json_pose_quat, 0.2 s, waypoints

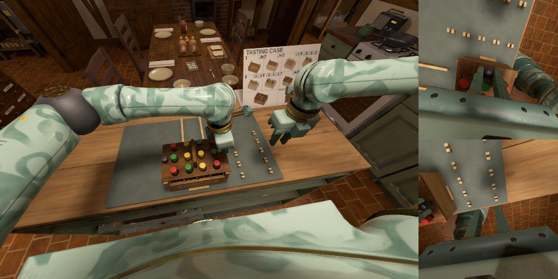R 327 -273 200, -1 1 -100, 0 -100 -1, 27. L 358 -105 157, 1 -17 -98, -100 0 -1, 21. Base. Camera 109 -11 573, 57 -9 -82, -16 -99 0
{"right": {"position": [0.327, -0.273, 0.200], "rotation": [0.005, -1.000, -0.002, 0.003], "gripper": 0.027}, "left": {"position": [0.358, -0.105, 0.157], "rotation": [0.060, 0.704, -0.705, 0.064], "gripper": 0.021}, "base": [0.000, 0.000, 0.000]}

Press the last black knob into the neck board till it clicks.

{"right": {"position": [0.327, -0.274, 0.200]}, "left": {"position": [0.357, -0.105, 0.156], "rotation": [0.060, 0.704, -0.705, 0.062], "gripper": 0.000}}
